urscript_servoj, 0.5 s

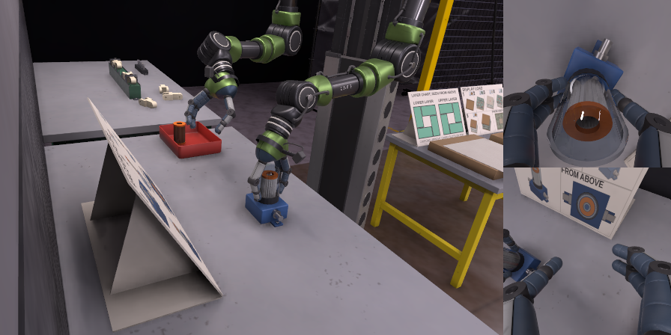R joints 0 -7 102 51 -72 55, 549 -122 174, 66 14 -74, 21 -98 0, 65, tips 0 -42 146, 12 41 147, -12 41 147. L joints -17 6 79 -11 -46 -162, 549 93 65, 0 0 -100, 100 -7 0, 52, tips 0 36 145, 12 -34 147, -12 -33 147. Torso joints 832. Base. Camera 1246 554 523, -73 -54 -43, -62 78 7
servoj([0.0059, -0.1257, 1.7847, 0.8939, -1.2498, 0.9592]) # right
rq_move(123) # right
set_thumb([0.000, -0.042, 0.146]) # right
set_index([0.012, 0.041, 0.147]) # right
set_middle([-0.012, 0.041, 0.147]) # right
servoj([-0.2980, 0.1043, 1.3821, -0.1968, -0.8076, -2.8300]) # left
rq_move(149) # left
set_thumb([0.000, 0.036, 0.145]) # left
set_index([0.012, -0.034, 0.147]) # left
set_middle([-0.012, -0.033, 0.147]) # left
set_torso([0.832])
set_base([0.000, 0.000, 0.0000])

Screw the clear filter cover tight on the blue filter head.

servoj([0.0061, -0.1246, 1.7832, 0.8940, -1.2500, 0.9591]) # right
rq_move(122) # right
servoj([-0.3960, 0.1952, 1.2658, -0.6623, -1.1738, -1.8838]) # left
rq_move(127) # left
set_thumb([0.000, 0.041, 0.145]) # left
set_index([0.012, -0.039, 0.147]) # left
set_middle([-0.012, -0.038, 0.147]) # left
set_base([0.000, 0.000, -0.0001])
